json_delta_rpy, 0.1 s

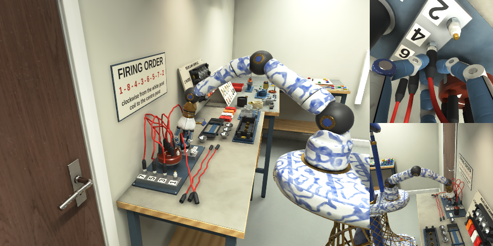R 656 -110 82, 18 7 -98, -13 99 4, 11, tips 0 -12 145, 4 12 144, -16 -1 146. Base. Camera 271 895 623, 32 -87 -37, -94 -34 -3

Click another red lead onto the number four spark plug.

{"arm": {"grip": 0.07, "thumb": {"thumb_x": 0.0, "thumb_y": -2.3, "thumb_z": 1.2}, "index": {"index_x": 2.0, "index_y": 0.8, "index_z": 2.2}, "middle": {"middle_x": -1.2, "middle_y": 0.9, "middle_z": 2.1}}}
